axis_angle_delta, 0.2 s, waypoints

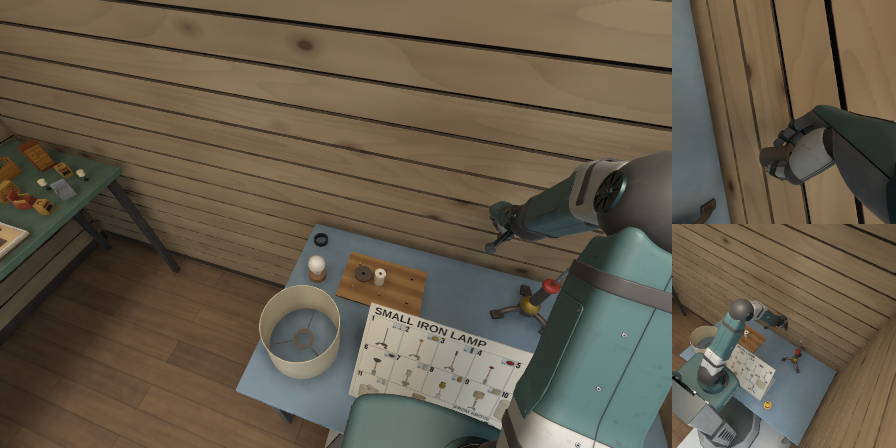R 650 -67 1024, 21 -42 -88, 89 45 0, 21, tips 16 28 124, 24 63 125, 6 64 125. Base. Camera 13 197 1692, 60 20 -78, 32 -95 0

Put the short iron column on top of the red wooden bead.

position: -1.2 -4.6 2.8; rotation: -0.08 0.04 -1.00 4.3; gripper: 0.6; thumb: 0.1 1.8 -0.5; index: -0.2 -0.9 -0.3; middle: 0.0 -0.8 -0.3
base: 0.0 0.0 0.0
